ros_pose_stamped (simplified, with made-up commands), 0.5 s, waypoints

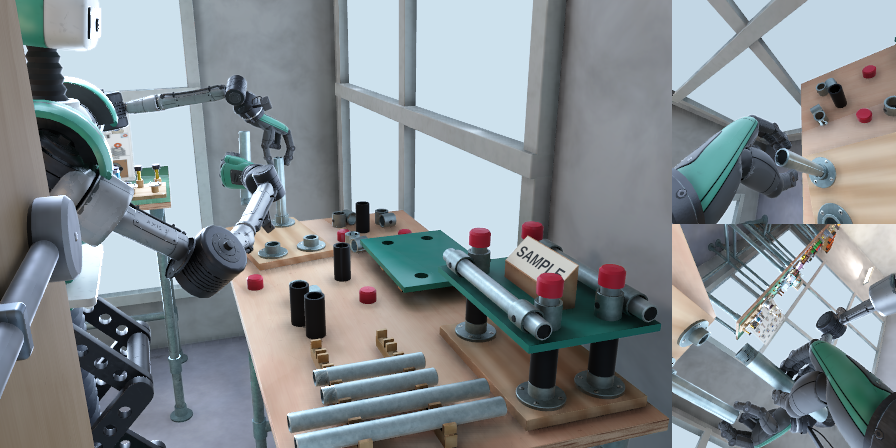R 400 324 206, 41 91 -2, -91 41 -3, 18, tips 15 31 124, 21 63 125, 5 64 125, -12 65 121, -27 60 109. L 507 453 195, -1 0 -100, -92 -40 1, 31, tips 15 -24 124, 24 -70 125, 6 -71 125, -10 -40 61, -21 -39 56. Base. Camera 183 -1182 566, 27 91 -32, 96 -29 -3
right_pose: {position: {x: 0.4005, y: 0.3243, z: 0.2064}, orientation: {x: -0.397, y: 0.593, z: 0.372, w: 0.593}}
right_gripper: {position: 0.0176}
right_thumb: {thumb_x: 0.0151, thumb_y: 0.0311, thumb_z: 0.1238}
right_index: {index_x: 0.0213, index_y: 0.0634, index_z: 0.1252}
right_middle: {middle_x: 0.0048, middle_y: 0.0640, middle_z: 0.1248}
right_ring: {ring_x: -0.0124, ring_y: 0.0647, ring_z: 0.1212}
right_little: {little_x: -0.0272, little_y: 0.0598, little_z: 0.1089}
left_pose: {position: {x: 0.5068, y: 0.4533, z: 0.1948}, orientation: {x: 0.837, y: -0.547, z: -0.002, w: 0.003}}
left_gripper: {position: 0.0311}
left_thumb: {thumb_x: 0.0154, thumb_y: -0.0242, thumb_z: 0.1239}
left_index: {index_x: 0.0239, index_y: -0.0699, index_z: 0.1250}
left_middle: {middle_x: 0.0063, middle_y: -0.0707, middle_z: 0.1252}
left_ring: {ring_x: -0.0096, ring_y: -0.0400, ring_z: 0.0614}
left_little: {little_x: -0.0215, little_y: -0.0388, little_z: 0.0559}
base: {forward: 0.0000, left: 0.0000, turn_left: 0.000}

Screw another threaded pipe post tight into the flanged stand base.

right_pose: {position: {x: 0.4015, y: 0.3242, z: 0.2070}, orientation: {x: -0.397, y: 0.593, z: 0.372, w: 0.593}}
right_gripper: {position: 0.0028}
right_thumb: {thumb_x: 0.0124, thumb_y: 0.0544, thumb_z: 0.1148}
right_index: {index_x: 0.0201, index_y: 0.0492, index_z: 0.1203}
right_middle: {middle_x: 0.0050, middle_y: 0.0552, middle_z: 0.1211}
right_ring: {ring_x: -0.0122, ring_y: 0.0613, ring_z: 0.1202}
right_little: {little_x: -0.0273, little_y: 0.0597, little_z: 0.1089}
left_pose: {position: {x: 0.5077, y: 0.4528, z: 0.1958}, orientation: {x: 0.877, y: -0.481, z: -0.002, w: 0.000}}
left_gripper: {position: 0.0193}
left_thumb: {thumb_x: 0.0145, thumb_y: -0.0297, thumb_z: 0.1239}
left_index: {index_x: 0.0239, index_y: -0.0631, index_z: 0.1250}
left_middle: {middle_x: 0.0063, middle_y: -0.0659, middle_z: 0.1255}
left_ring: {ring_x: -0.0097, ring_y: -0.0400, ring_z: 0.0660}
left_little: {little_x: -0.0214, little_y: -0.0388, little_z: 0.0596}
base: {forward: 0.0001, left: 0.0000, turn_left: 0.000}
